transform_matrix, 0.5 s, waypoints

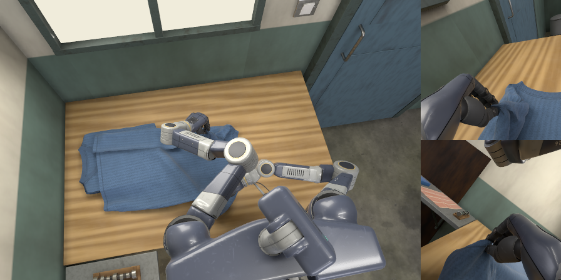R 235 100 127, -17 62 -77, -20 74 64, 0, tips 13 44 124, 22 54 127, 3 46 124, -12 47 122, -28 48 109. L 542 77 122, 0 -30 -95, -73 65 -20, 0, tips 14 -38 124, 21 -52 126, 5 -49 125, -12 -47 121, -28 -49 109. Base. Camera 0 174 1314, 38 -8 -92, -17 -98 2
right matrix: -0.966 -0.197 -0.168 0.235 -0.259 0.740 0.620 0.100 0.002 0.643 -0.766 0.127; gripper: 0.000; thumb: 0.013 0.044 0.124; index: 0.022 0.054 0.127; middle: 0.003 0.046 0.124; ring: -0.012 0.047 0.122; little: -0.028 0.048 0.109
left matrix: -0.683 -0.730 -0.004 0.542 -0.695 0.652 -0.304 0.077 0.225 -0.204 -0.953 0.122; gripper: 0.000; thumb: 0.014 -0.038 0.124; index: 0.021 -0.052 0.126; middle: 0.005 -0.049 0.125; ring: -0.012 -0.047 0.121; little: -0.028 -0.049 0.109
base: 0.000 0.000 0.000

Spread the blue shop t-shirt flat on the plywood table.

right matrix: -0.967 -0.193 -0.167 0.235 -0.255 0.742 0.621 0.100 0.005 0.643 -0.766 0.127; thumb: 0.020 0.079 0.104; index: 0.018 0.029 0.115; middle: 0.005 0.038 0.119
left matrix: -0.602 -0.799 0.005 0.612 -0.770 0.579 -0.270 0.081 0.213 -0.166 -0.963 0.151; gripper: 0.001; thumb: 0.020 -0.075 0.104; index: 0.019 -0.028 0.114; middle: 0.005 -0.038 0.120
